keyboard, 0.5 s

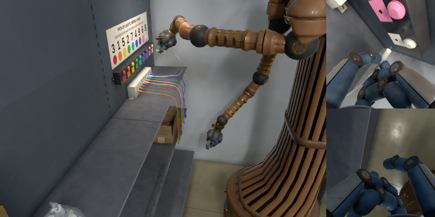R 322 1260 1603, -29 95 9, 68 27 -68, 0, tips 0 28 137, 20 1 179, 0 -25 92, -20 0 178. L -43 477 1769, -48 75 46, -85 -53 -2, 0, tips 0 -29 135, 10 -1 178, 0 27 87, -10 0 178. Base. Camera 1641, -2 48 88, 100 5 0

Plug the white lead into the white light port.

L> a11 f1 w4 q1 j1
